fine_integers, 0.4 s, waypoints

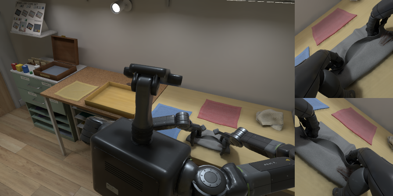R 549 -178 766, -4 16 -99, 96 28 1, 65, tips 15 7 124, 21 86 125, 4 88 125, -13 88 122, -28 90 109. L 530 -37 767, -1 -16 -99, -100 7 0, 65, tips 15 -6 125, 21 -85 125, 4 -87 125, -12 -88 122, -28 -93 108. Base. Camera -337 -272 1602, 71 46 -54, 54 -84 -1
54896,-17818,76611,-18028,-24102,-1592,6467,1505,721,12447,2123,8599,12538,442,8777,12485,-1292,8804,12204,-2788,9041,10875,52964,-3674,76656,20533,-22089,1709,6466,1501,-636,12456,2051,-8486,12520,450,-8719,12505,-1230,-8778,12184,-2770,-9341,10760,0,0,0

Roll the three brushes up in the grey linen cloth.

55344,-18279,76419,-18203,-24108,-1322,3694,1605,2756,12254,2072,7414,12442,408,7979,12469,-1289,7826,12204,-2709,8098,10907,53349,-3444,76512,20611,-22175,1466,5832,1503,-1179,12461,2051,-8226,12521,429,-8279,12511,-1223,-7936,12181,-2749,-8135,10912,-5,-4,-3
